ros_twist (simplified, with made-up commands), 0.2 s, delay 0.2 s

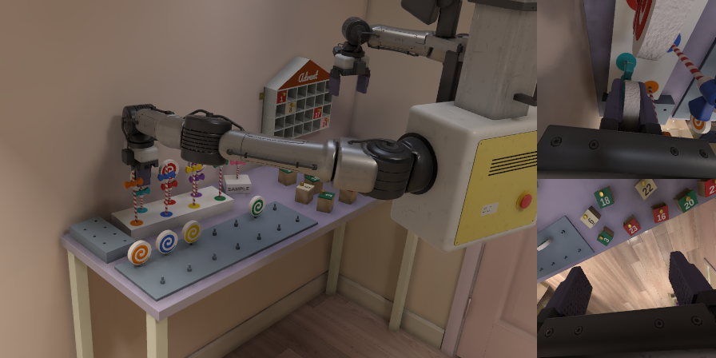R 544 -59 347, 0 0 -100, 0 -100 0, 94. L 598 565 128, 0 0 -100, -98 -18 0, 12. Base. Camera -728 986 764, 78 -48 -41, -50 -86 7

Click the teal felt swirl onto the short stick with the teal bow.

right_twist: {linear: {x: 0.000, y: 0.000, z: 0.000}, angular: {x: 0.00, y: 0.00, z: 0.00}}
right_gripper: {position: 0.094}
left_twist: {linear: {x: 0.000, y: 0.000, z: 0.000}, angular: {x: 0.00, y: 0.00, z: 0.00}}
left_gripper: {position: 0.008}
cmd_vel: {linear: {x: 0.000, y: 0.000}, angular: {z: 0.00}}
